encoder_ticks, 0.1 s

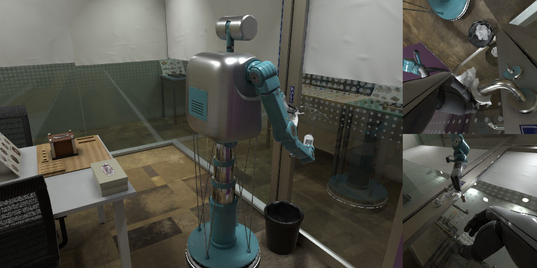R joints 19 13 -27 42 -10 49 26, 526 -143 862, 72 48 -50, 42 27 87, 30, tips 15 24 124, 24 69 126, 7 70 125. L joints 92 21 -121 87 41 -25 -66, 603 50 1025, 95 -18 -27, 32 49 81, 0, tips 13 -42 125, 21 -49 125, 4 -50 126. Torso joints 433. Base. Camera -865 -1213 1517, 48 81 -34, 86 -52 -2
2261,2201,1744,2528,1940,2609,2349,30,15,24,124,24,69,126,7,70,125,3091,2291,674,3033,2516,1760,1295,0,13,-42,125,21,-49,125,4,-50,126,433,0,0,2048

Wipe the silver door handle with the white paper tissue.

2262,2200,1744,2526,1939,2609,2349,30,15,24,124,24,69,126,7,70,125,3101,2342,654,3052,2514,1792,1276,0,16,-58,120,20,-40,121,5,-43,123,433,0,0,2048
